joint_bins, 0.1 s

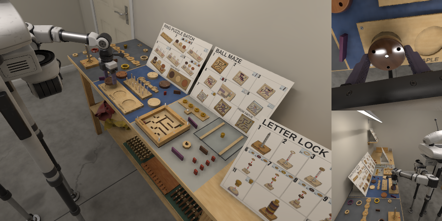R joints -90 101 88 131 80 85 133, 568 148 61, 0 0 -100, 12 -99 0, 68. Torso joints 612. Base. Camera 181 -800 696, 49 57 -66, 78 -63 4

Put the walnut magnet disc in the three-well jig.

128 128 129 128 129 128 128 134 128 128 128 128
